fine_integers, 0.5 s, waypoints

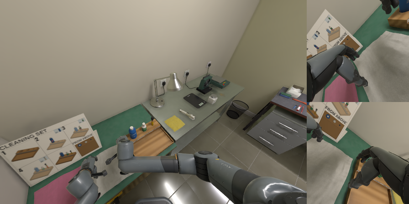R 424 174 131, 0 0 -100, 89 45 0, 80, tips 17 -1 124, 28 95 125, 6 95 125, -17 95 121. L 337 340 80, 2 9 -100, -91 -42 -5, 80, tips 17 2 124, 28 -94 125, 6 -95 125, -17 -94 121. Camera 133 -5 804, 73 -4 -68, -6 -100 0
42450,17431,13050,16511,26714,28,7974,1681,-136,12401,2797,9495,12496,560,9481,12469,-1691,9504,12110,33708,34027,7966,-25776,16412,501,7972,1664,173,12402,2792,-9442,12505,560,-9456,12491,-1685,-9449,12147

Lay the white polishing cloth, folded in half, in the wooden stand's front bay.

42076,19413,3925,15829,27147,85,8004,1688,-159,12396,2838,9505,12494,560,9460,12468,-1725,9482,12112,32549,35792,2794,-27040,15828,250,7968,1676,163,12405,2762,-9464,12502,560,-9474,12492,-1660,-9469,12145
